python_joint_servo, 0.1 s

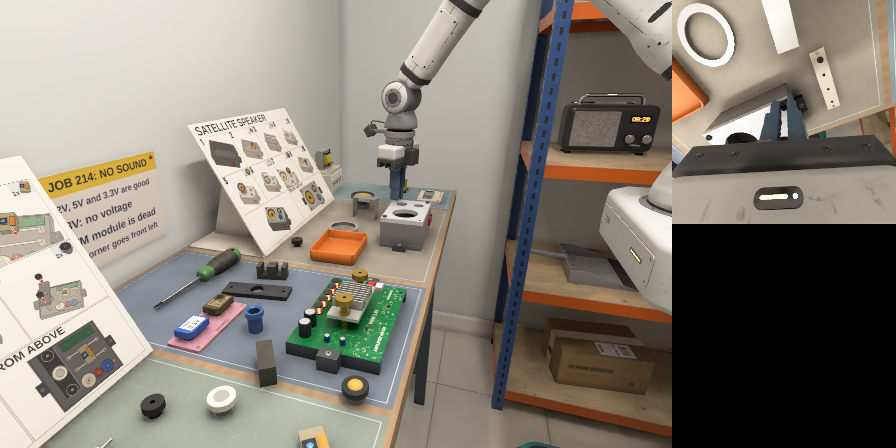R joints 18 42 102 0 35 2, 577 -168 83, 1 0 -100, -34 -94 0, 7. Torso joints 592. Base. Camera 397 748 357, 32 -88 -35, -94 -34 -1
arm.servo_j([0.315, 0.731, 1.787, 0.002, 0.618, 0.031])
arm.gripper.move(0.007)
torso.move(0.592)
base.move(0.000, 0.000, 0.000)

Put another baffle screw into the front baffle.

arm.servo_j([0.317, 0.734, 1.786, 0.008, 0.621, 0.539])
arm.gripper.move(0.000)
